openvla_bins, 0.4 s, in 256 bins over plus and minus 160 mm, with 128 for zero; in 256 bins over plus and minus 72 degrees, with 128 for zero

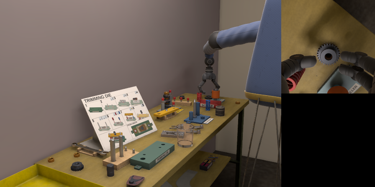R 551 0 2381, 2 97 23, 100 -2 -2, 46, tips 0 -35 158, 15 33 160, -15 33 160. Base. Camera 573, -3 -98 -22

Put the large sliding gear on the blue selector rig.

128 142 131 128 128 128 63 128 134 128 128 121 128 128 121 128 128 128 128
